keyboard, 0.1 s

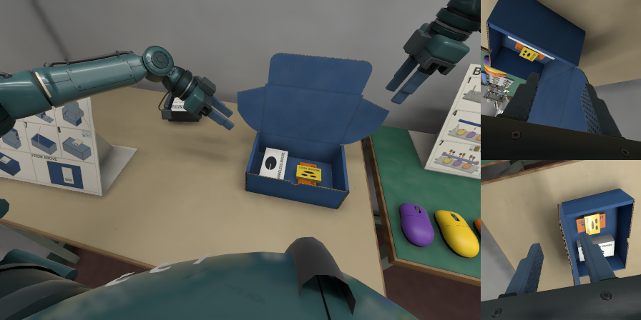R 351 253 435, -20 98 4, -24 -1 -97, 45. L -33 351 465, 72 69 0, -9 9 99, 51. Base. Head 16 48. Camera 514, 0 74 67, 100 0 0

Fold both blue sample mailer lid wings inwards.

L> a3 r7 w13 i1 e4 l2 x4
